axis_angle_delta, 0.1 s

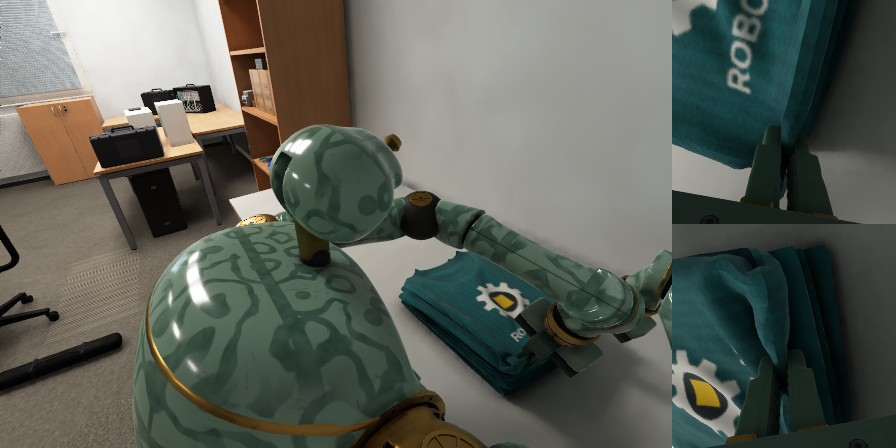R 631 -98 85, -1 50 -87, 0 -87 -50, 8. L 480 -104 88, 3 34 -94, 0 -94 -34, 7. Base. Camera 11 -322 623, 38 79 -48, 88 -47 -9

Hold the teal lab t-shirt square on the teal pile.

right position: 0.0 0.0 0.0; rotation: -0.90 0.42 -0.12 0.1; gripper: 0.7
left position: 0.0 0.0 0.0; gripper: 2.4
base: 0.0 0.0 0.0
